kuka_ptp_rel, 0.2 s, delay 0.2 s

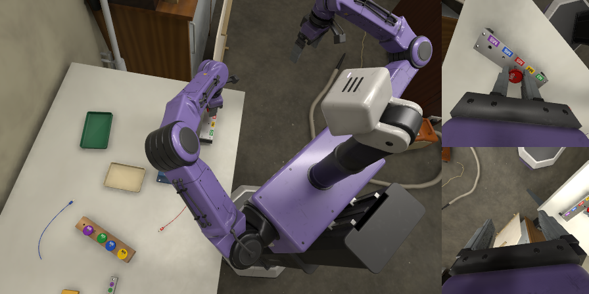R joints 156 76 57 118 -4 -146 100, 367 -337 268, 0 0 -100, 0 100 0, 94. L joints 129 4 51 91 -25 -73 150, 470 -18 87, 0 -1 -100, -93 37 0, 29. Torso joints 649. Base. Camera 110 334 949, 24 -30 -92, -66 -75 7

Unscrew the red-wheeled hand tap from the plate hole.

R: PTP_REL {A1 -0.14, A2 -0.02, A3 0.01, A4 -0.14, A5 -0.12, A6 0.06, A7 -0.18}
L: PTP_REL {A1 -0.07, A2 -0.07, A3 -0.03, A4 -0.22, A5 0.05, A6 0.01, A7 0.03}
L: GRIP(40.9)
